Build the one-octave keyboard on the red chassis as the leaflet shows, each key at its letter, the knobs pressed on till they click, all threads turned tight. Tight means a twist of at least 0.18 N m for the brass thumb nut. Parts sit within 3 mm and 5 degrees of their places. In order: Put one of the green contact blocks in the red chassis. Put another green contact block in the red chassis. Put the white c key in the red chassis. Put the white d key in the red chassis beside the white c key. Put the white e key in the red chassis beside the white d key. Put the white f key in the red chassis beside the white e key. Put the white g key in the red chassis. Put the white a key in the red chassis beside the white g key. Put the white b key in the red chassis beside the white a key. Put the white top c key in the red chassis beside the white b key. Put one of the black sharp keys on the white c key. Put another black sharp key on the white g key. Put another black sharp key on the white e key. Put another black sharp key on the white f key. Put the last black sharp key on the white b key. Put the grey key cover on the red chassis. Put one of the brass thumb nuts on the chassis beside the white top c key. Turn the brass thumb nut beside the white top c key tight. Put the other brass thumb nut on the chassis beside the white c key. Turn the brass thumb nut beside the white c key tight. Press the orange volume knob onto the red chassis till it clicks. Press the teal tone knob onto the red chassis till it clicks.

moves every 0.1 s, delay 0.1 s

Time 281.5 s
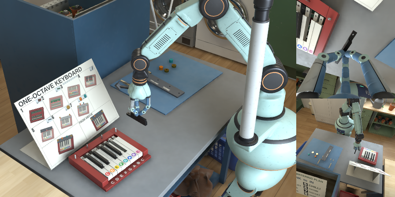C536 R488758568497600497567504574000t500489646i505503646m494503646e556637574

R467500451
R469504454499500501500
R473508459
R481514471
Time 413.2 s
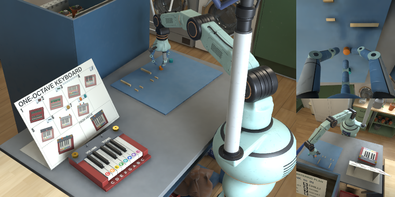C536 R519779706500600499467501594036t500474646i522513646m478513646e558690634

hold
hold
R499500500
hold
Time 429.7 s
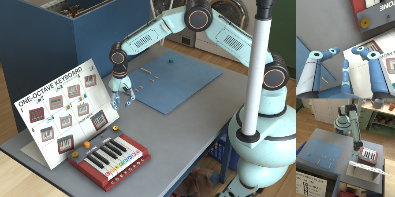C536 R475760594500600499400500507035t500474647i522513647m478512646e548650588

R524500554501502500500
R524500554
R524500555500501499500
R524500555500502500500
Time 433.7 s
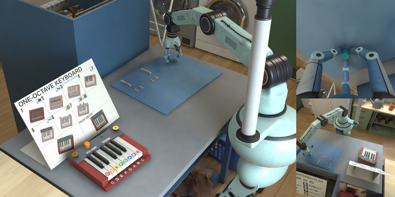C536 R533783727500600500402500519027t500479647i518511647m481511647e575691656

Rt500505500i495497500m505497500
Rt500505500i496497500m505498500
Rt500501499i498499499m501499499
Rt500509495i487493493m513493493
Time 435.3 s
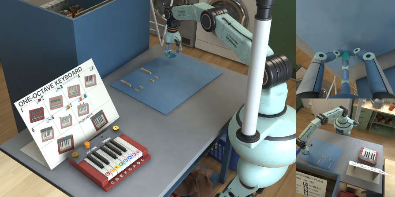C536 R533776727501600499402501519014t500485645i513508646m486507645e576688656

hold
R500500499
R499497496500499500500
R496493491500498500500
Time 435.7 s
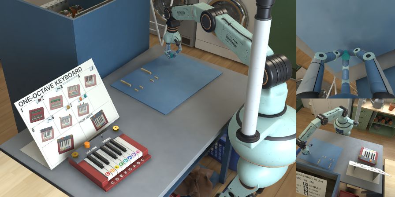C536 R533775726501600499402501519014t500485645i514507646m487507645e576686655

R490486478500495500500
R484480464500493500500
R479479452500491500500
R476484446500489500500
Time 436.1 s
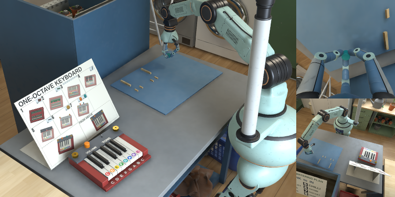C536 R527768712501600500400501509014t500485645i514507646m487507645e573670647

R474491443500488500500
R474497443499489500500
R474500443499489500500
R474500444499489500500
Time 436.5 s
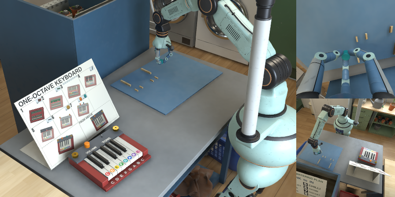C536 R516766688501600500400501492014t500485645i514507646m487507645e567657634

R474500443499489500500
R475500444499489500500
R475500444499488500500
R474500443499488500500
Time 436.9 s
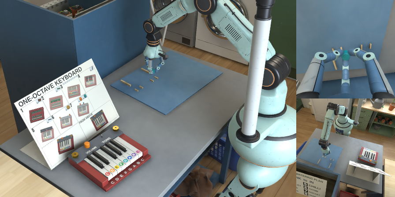C536 R504766663501600500403501475014t500485645i514507646m487507645e562651622

R474500443500489501500
R474500443500489501500
R475500443499489500500
R475500444499489500500
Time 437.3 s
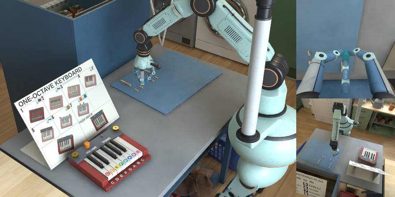C536 R493766639500600500409500459014t500485645i514507646m487507645e556649610

R474500444499488500500
R474500444499488500500
R474500443499489500500
R475500444500489501500
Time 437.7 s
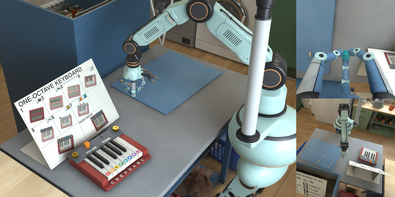C536 R482766614501600500417501444014t500485645i514507646m487507645e550651598

R475500444500489501500
R474500444499489500500
R474501444499489500500
R475500444499489500500
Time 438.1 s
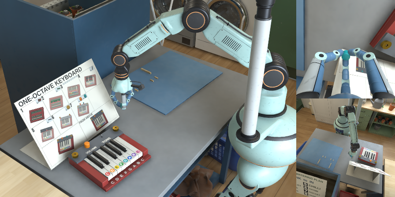C536 R471766590501600500428500431014t500485645i514507646m487507645e544656586

R475500443500488501500
R475500445500489501500
R475500446499489500500
R477501452499490500500
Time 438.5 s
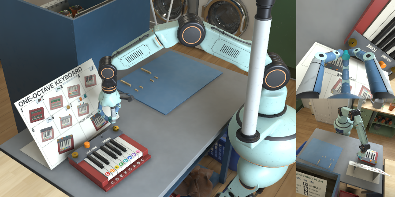C536 R460766565501600500441501420014t500485645i514507646m487508645e538665573

R484504464500493501500
R490507476500495501500
R495508489
R498508497i470482476m527485481
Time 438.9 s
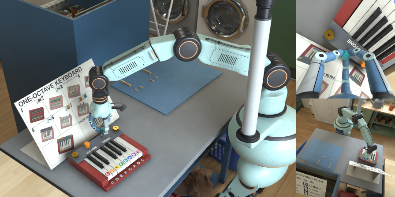C536 R455768554501600500447501415014t500485645i514507646m487508645e535674567

R499505500
hold
hold
hold
R500501500
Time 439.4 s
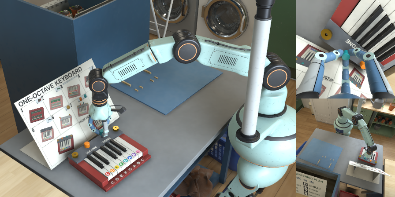C536 R455770554500600500447500415014t500485645i514507646m487507645e535674567

R499503500500501500500
R499504500
R500504500
R500506500
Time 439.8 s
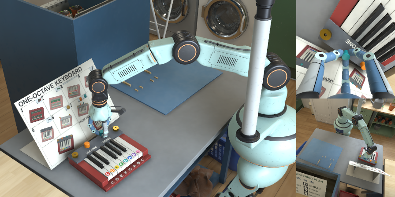C536 R455771554500600500446500416014t500485645i514507646m487507645e534675567

R500509500
R500511500
R500511500
R501510500
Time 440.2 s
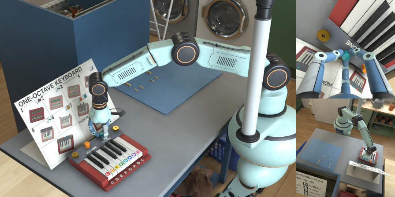C536 R454774554500600500446500416014t500485645i513507646m487507645e534677567

R500510500
R501510500t500522487i471483478m529484479
hold
R501508500
R501506500
R500503500
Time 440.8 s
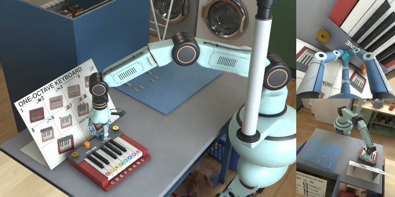C536 R454774554500600500446500416014t500485645i513507645m486507645e534677567

R501499499
R501497499
R500496500
hold
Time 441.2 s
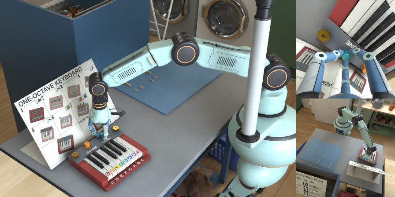C536 R454774554501600500446500416014t500485645i513508646m486507646e534677567

hold
R501496499500500500500t500512494i484490490m516491491
Rt500501500i499500500m501500500
Rt500498500i502501500m498501500
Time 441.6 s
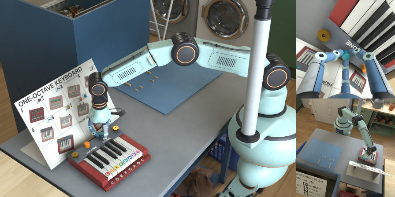C536 R454773554501600500446501416016t500484646i514508647m485508646e534677567

Rt500496499i503502499m497502499
Rt500493499i507503499m495503499
Rt500492501i507503500m495504500
Rt500495501i505502500
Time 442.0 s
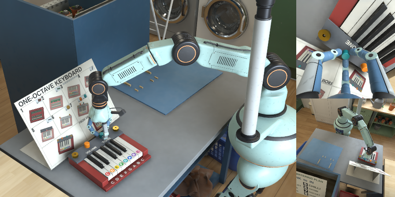C536 R455772554501600500446500416029t500477645i520511646m480511646e534676567

Rt500498501i502501500m498501500
R500499500m499500500
R500495500
R500488500
R500479500
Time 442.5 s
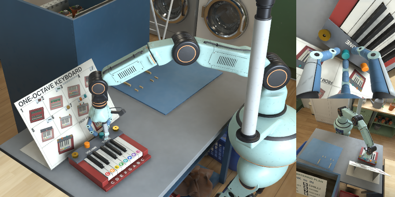C536 R454771554501600500446500416034t500475646i522512646m478512646e534675567

R500472500
R501471500
R501471500
R500472500
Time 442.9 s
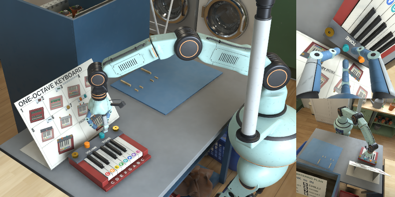C536 R455759554500600500446500416034t500475646i522512646m478512646e537669567

R500476500
R500484500
R500492500
hold
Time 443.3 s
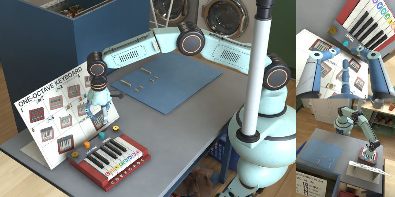C536 R455750554500600500446500416034t500475646i522512646m478512646e538666567

hold
R500500501
hold
R500500500
hold
